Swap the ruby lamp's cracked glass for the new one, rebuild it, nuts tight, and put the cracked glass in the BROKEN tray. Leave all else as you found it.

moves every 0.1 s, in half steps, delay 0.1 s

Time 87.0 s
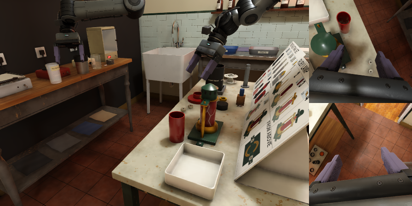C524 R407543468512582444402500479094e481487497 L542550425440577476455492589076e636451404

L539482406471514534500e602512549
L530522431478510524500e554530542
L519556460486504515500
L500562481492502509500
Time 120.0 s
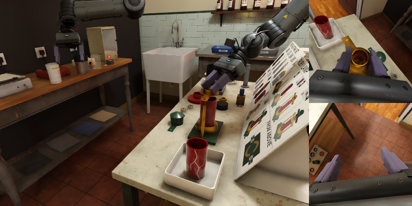C524 R407543468512582444402500480094e481487498 L547560408426560470462500593041e646461413

L502500501
L502502501
L502508501
L500510500
L499512502
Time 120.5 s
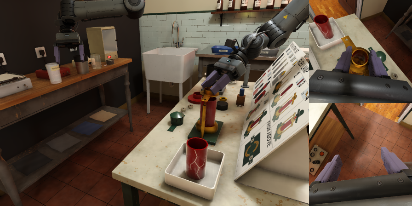C524 R407543468512582444402500479094e481487498 L547561409426560470462500593041e645462414

L499514502
L500514500
L501510498
L500506500
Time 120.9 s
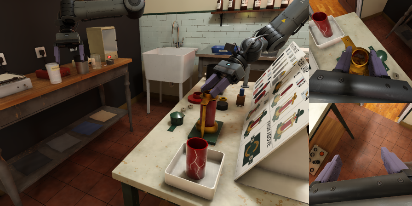C524 R407543468512582444402500480094e481487498 L547564409426560470462500593041e644464414

hold
hold
hold
L500500500500500500519
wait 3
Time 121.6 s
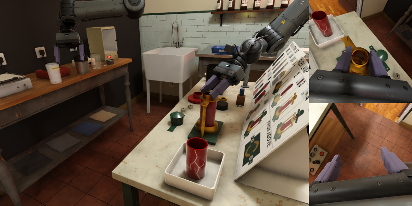C524 R407543468512582444402500479094e481487498 L547565409426560470462500593041e644464415

hold
hold
hold
hold
L506484502
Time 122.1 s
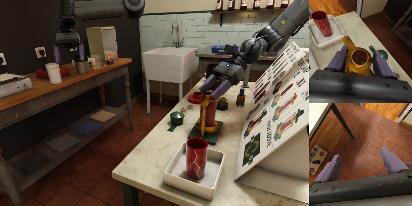C524 R407543468512582444402500479094e481487498 L547564409426560470462500593060e644464415

L508468505
L493460515
L468460527500500500507
L443476542
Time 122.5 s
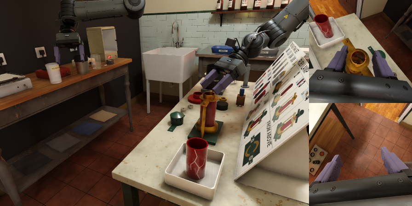C524 R407544468512582444402500479094e481487498 L547559410426560470462500593060e647461414

L429498552499500502514e446536503
L427522558e432550513
L436542552499500502517e432556525
L448564540
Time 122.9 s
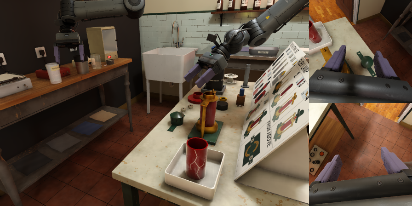C524 R407543468512582444402500480094e481487497 L533558421425559470462500593074e637468415

L463580528
L476590518
L486590510501500503500
L494574506
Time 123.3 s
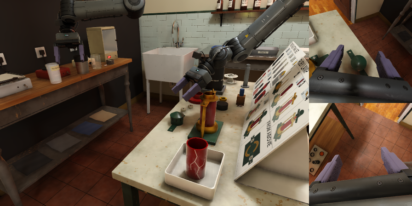C524 R407543468512582444402500480094e481487497 L524575428425559469462500593077e623480424

L500554504
L502528501
L500508500
hold
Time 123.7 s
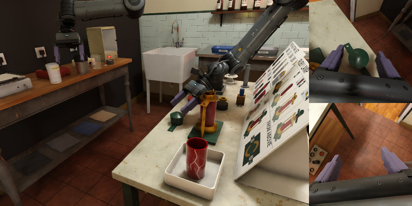C524 R407543468512582444402500480094e481487497 L523587429424558469462500593077e617487432

L501500498
L501502498
L498518496
L493534496
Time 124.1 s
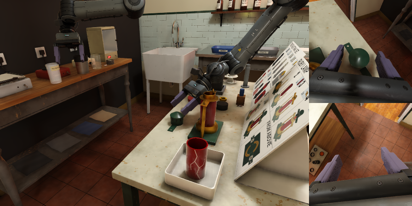C524 R407543468512582444402500480094e480487497 L523588428424558469462500593077e617487432

L491540496
L491542496
L492536497
L494526498
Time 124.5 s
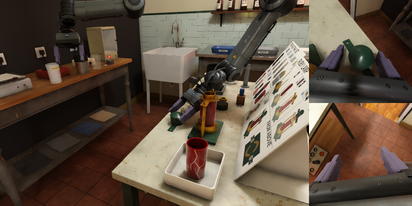C524 R407543468512582444402500480094e481487497 L520598427424558470462500593077e609492441

L497512498
L500504500
hold
L500500500500500500476
hold
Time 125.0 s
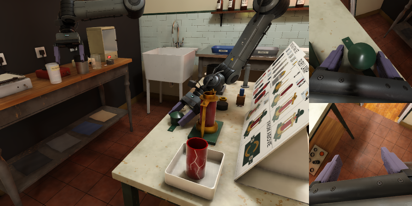C524 R407543468512582444402500479094e481487497 L520599427424558469462500593077e608493443

hold
hold
hold
hold
L500500500498500499493
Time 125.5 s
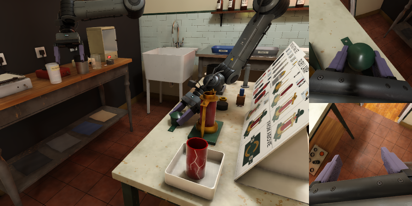C524 R407543468512582444402500479094e480487497 L520599427424558469462500593057e608493443

hold
L500500500500500500500
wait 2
L500488500
L500472500
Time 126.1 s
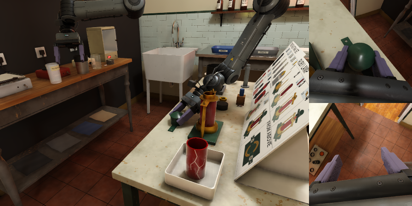C524 R407543468512582444402500480094e480487497 L520599427424558469462500593057e608493443

L501448498
L501422498e543462430
L501404498e546452425
L502394497
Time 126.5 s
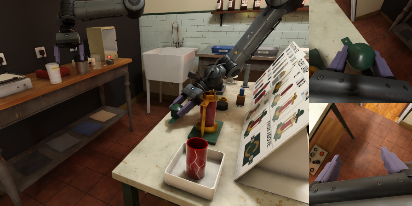C524 R407543469512582444402500479094e480487497 L520588427425558469462500593057e615487432

L510394492
L521398482
L534404472
L549412465
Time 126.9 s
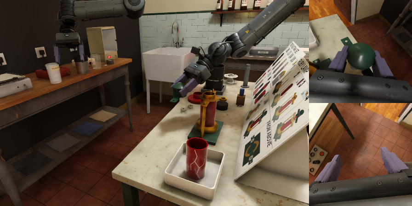C524 R407543468512582444402500479094e480487497 L523565425425558469462500593057e627475419

L560422455
L566432449e573428475
L568448449e569432485
L563472453e559448497
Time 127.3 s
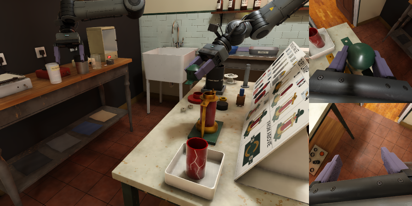C524 R407543468512582444402500479094e480487497 L538545414425558469462500593057e647456411

L547522468
L522564483
L505574496
L501562498
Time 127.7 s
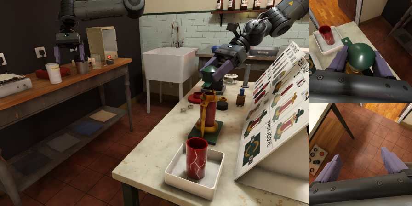C524 R407543468512582444402500480094e480487497 L546552408424558470463500593057e648459413

L501534498
L500510500
hold
hold
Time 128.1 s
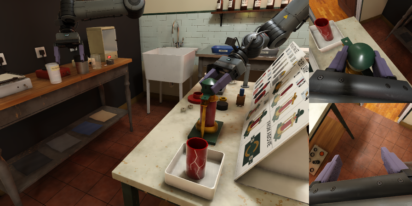C524 R407543468512582444402500480094e480487497 L546559408424558469462500593057e646461414

L501504503
L501508503
L499510502
L500510500
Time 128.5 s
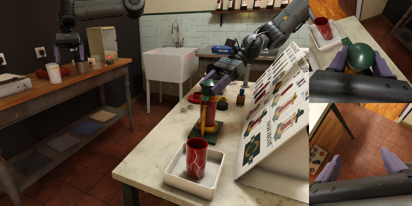C524 R407543468512582444402500479094e480487497 L546560409425558469462500593057e646462414

L500512500
L500514500
L500512500
L500510500
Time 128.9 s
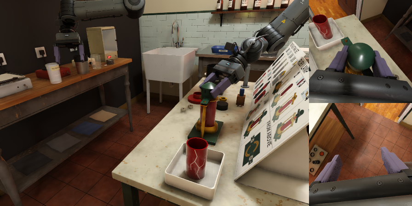C524 R407543468512582444402500480094e480487497 L546563409424558469462500593057e644464415

hold
hold
hold
L502502501500500500520
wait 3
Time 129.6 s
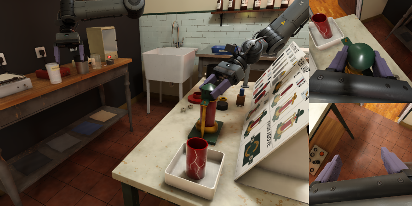C524 R407543468512582444402500480094e480487497 L546564409424558469462500593057e644465415

hold
hold
hold
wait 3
L509470504
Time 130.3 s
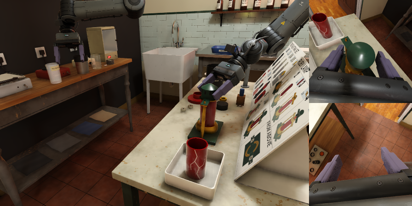C524 R407543468512582444402500479094e480487497 L546564409424558469462500593077e644465415

L518440509501500498500e536456485
L514424511506498494500e538444482
L496422521512494489492e531448482
L481448545521490482500
